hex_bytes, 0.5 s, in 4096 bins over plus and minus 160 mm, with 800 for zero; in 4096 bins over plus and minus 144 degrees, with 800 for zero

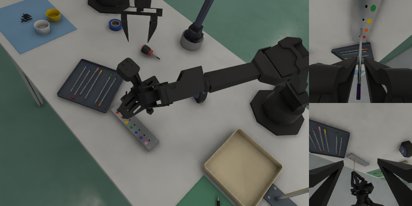R 18 544 603, 5 82 -58, 100 1 10, 66. L -12 600 385, -49 79 38, -62 0 -78, 13. Camera 713, 11 84 53, 99 -14 0

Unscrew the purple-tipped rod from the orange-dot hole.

8008008008008008000007797D770E8D37E2915CEA
